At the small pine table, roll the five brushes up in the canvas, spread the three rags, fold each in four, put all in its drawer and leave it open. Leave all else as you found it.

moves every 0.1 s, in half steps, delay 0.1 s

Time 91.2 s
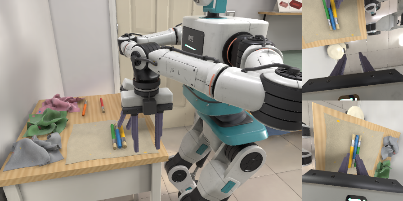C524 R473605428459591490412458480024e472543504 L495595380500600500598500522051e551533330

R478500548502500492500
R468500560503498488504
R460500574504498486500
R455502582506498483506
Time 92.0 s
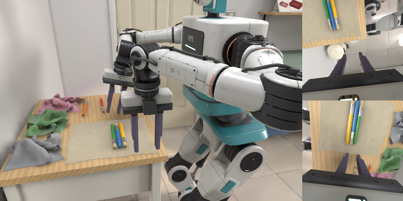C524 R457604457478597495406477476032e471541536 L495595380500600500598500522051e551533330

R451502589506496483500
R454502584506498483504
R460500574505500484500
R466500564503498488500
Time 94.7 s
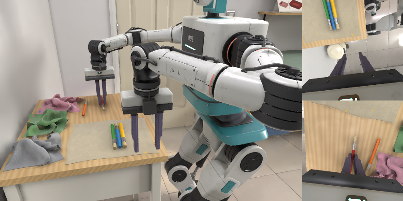C524 R440610490500600500404500473012e477542556 L495595380500600500598500522051e551533330

R508476479
R512486472
R517496461
R523500451
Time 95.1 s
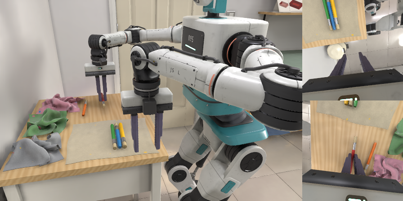C524 R442604486500600500404500473012e476540553 L495595380500600500598500522051e551533330

R528500438500502500500
R533500426
R537498420500502500500
R539498412500502500500
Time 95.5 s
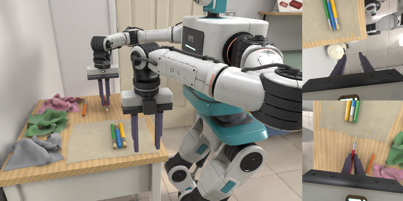C524 R448604474500600500404500473012e472541543 L495595380500600500598500522051e551533330

R540500407500504500500
R542500408
R541498410498502499500
R538498413497502501500
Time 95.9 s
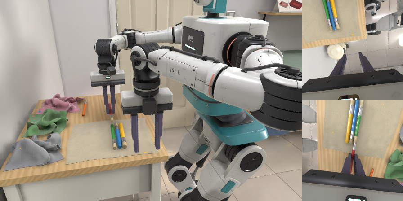C524 R458604452500600501403500476012e470541526 L495595380500600500598500522051e551533330

R535500419497502501500
R530500427500502500500
R526500438500502500500
R519500453
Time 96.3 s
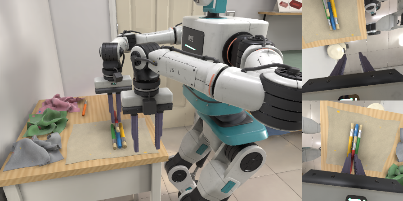C524 R465604436500600500403500477012e471541509 L495595380500600500598500522051e551533330

R512500468
R507504481
R503512488
R502518492
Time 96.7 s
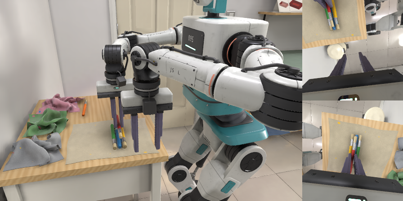C524 R469604426500600500403500478012e473541501 L495595380500600500598500522051e551533330

R501520494
R500518496
R499514497
hold
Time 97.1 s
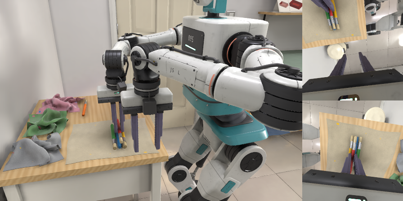C524 R469608425500600500403500478012e473543500 L495595380500600500598500522051e551533330

R500502500
hold
hold
R500500500500502500509
hold
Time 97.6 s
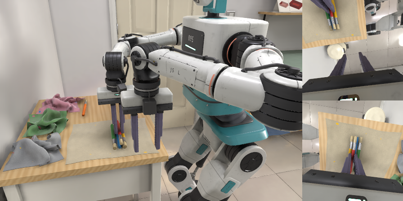C524 R469609425500600500402500478012e473543500 L495595380500600500598500522051e551533330

hold
hold
hold
hold
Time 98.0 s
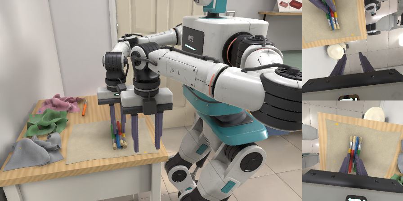C524 R469609425500600500402500479021e473543500 L495595380500600500598500522051e551533330

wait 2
R501488503
R500476504
R498468508
R497470510
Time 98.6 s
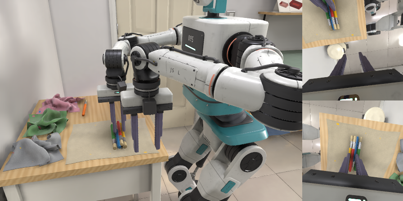C524 R469608425500600500402500478021e473542500 L495595380500600500598500522051e551533330

R492482516
R487494525
R477500535
R466500545500500500504
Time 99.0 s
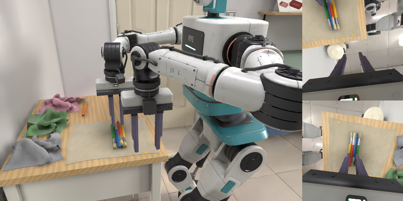C524 R468603428500600500402500479021e472540504 L495595380500600500598500522051e551533330

R454500556
R446502566
R440502571500502500500
R437502577500502500503
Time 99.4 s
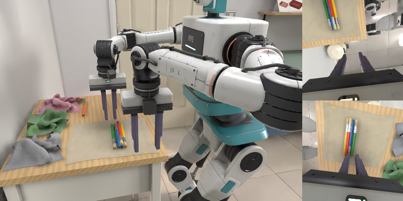C524 R458603441500600500402500479021e470540515 L495595380500600500598500522051e551533330

R433502579
R431502580502502501500
R431502580
R433502576500502500500
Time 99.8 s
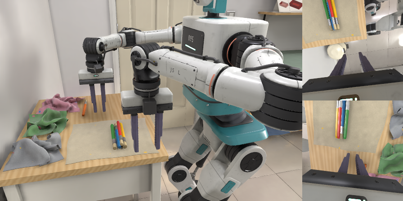C524 R443603458500600500402500480024e470540528 L495595380500600500598500522051e551533330

R438502572
R443504566
R452504555502502501504
R460504546
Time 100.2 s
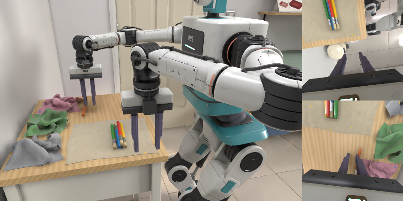C524 R429604474500600499402500481024e471539537 L495595380500600500598500522051e551533330

R471504532
R480506521
R487516513500500500497
R492524509
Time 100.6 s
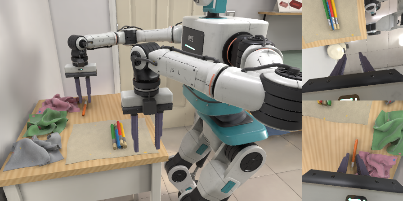C524 R423604481500600500402500481028e471539539 L495595380500600500598500522051e551533330

R496530507
R497532505
R498528503
R497520501
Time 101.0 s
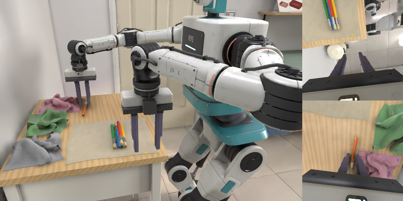C524 R421611483500600500402500481025e471542539 L495595380500600500598500522051e551533330

R500510500
R500504500
hold
hold
